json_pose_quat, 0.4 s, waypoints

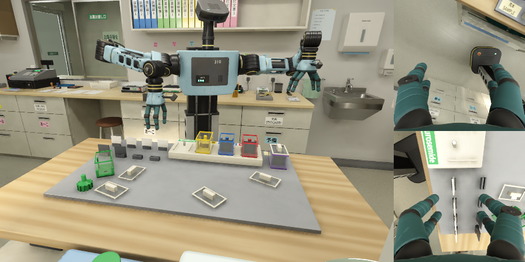R 370 -282 991, 3 -2 -100, 93 -35 3, 72, tips 19 -44 132, 19 44 131, -19 44 131, -19 -43 131. L 301 421 1109, 0 0 -100, 0 -100 0, 112, tips 19 66 131, 19 -66 131, -19 -66 131, -19 66 131. Base. Camera 1290 -266 1281, -93 16 -34, 17 99 0
{"right": {"position": [0.370, -0.282, 0.991], "rotation": [0.015, 0.823, 0.568, 0.008], "gripper": 0.072, "thumb": [0.019, -0.044, 0.132], "index": [0.019, 0.044, 0.131], "middle": [-0.019, 0.044, 0.131], "ring": [-0.019, -0.043, 0.131]}, "left": {"position": [0.301, 0.421, 1.109], "rotation": [0.001, 1.000, 0.001, -0.001], "gripper": 0.112, "thumb": [0.019, 0.066, 0.131], "index": [0.019, -0.066, 0.131], "middle": [-0.019, -0.066, 0.131], "ring": [-0.019, 0.066, 0.131]}, "base": [0.000, 0.000, 0.000]}

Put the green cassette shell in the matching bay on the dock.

{"right": {"position": [0.437, -0.372, 0.985], "rotation": [0.007, 0.933, 0.360, 0.003], "middle": [-0.019, 0.045, 0.131], "ring": [-0.019, -0.044, 0.131]}, "left": {"position": [0.301, 0.420, 1.110], "rotation": [0.000, 1.000, 0.001, -0.001]}}
